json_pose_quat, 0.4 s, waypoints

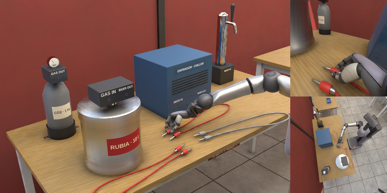R 587 179 15, -13 66 -74, 98 19 0, 2, tips 13 30 104, 13 53 105, 5 37 54, -8 34 49. Base. Camera -394 983 749, 75 -52 -41, -58 -81 -4
{"arm": {"position": [0.587, 0.179, 0.015], "rotation": [0.277, -0.594, -0.720, -0.228], "gripper": 0.002, "thumb": [0.013, 0.030, 0.104], "index": [0.013, 0.053, 0.105], "middle": [0.005, 0.037, 0.054], "ring": [-0.008, 0.034, 0.049]}, "base": [0.000, 0.000, 0.000]}

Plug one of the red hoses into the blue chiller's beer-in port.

{"arm": {"position": [0.590, 0.161, 0.062], "rotation": [0.274, -0.628, -0.691, -0.230], "gripper": 0.000, "thumb": [0.016, 0.054, 0.092], "index": [0.018, 0.028, 0.093], "middle": [0.005, 0.038, 0.052], "ring": [-0.008, 0.035, 0.048]}}
